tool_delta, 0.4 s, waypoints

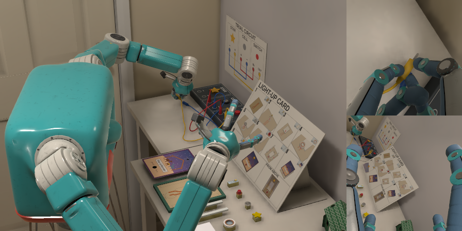R 123 727 1199, 30 11 95, 94 12 -31, 126, tips 0 -73 123, 72 0 123, 0 72 123, -72 0 123. L 4 1109 2106, -17 84 52, -40 -54 74, 0, tips 0 25 123, 9 0 126, 0 17 79, -10 0 126. Base. Camera 1159, -1 50 87, 100 2 0

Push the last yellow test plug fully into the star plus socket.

R500500500 L469505496501476525500t500500501i487500493m500500501r513500494
